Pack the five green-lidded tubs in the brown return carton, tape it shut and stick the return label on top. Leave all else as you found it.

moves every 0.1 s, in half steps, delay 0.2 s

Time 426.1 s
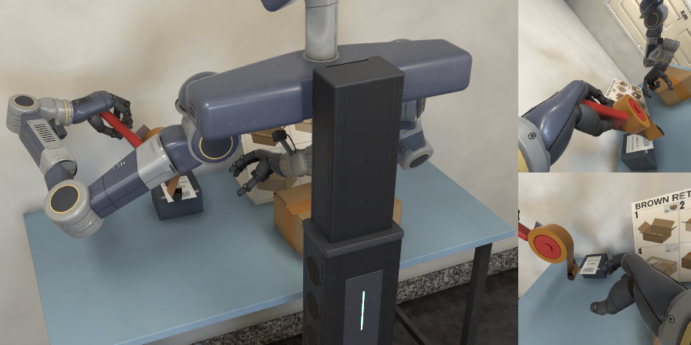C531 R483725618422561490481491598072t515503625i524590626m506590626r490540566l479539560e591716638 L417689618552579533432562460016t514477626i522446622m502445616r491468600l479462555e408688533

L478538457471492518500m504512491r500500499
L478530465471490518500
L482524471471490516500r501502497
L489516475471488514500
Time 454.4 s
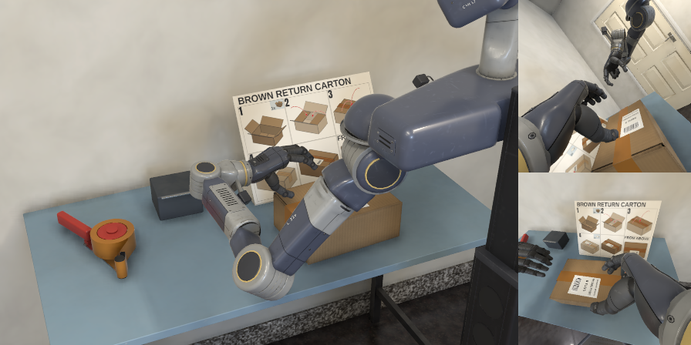C531 R571703614443578476474511596072t515503625i524590626m506590625r490540566l479539560e674682636 L520715602567567532440574472070t515496624i521411626m504411625r487410621l473409608e498713513

done
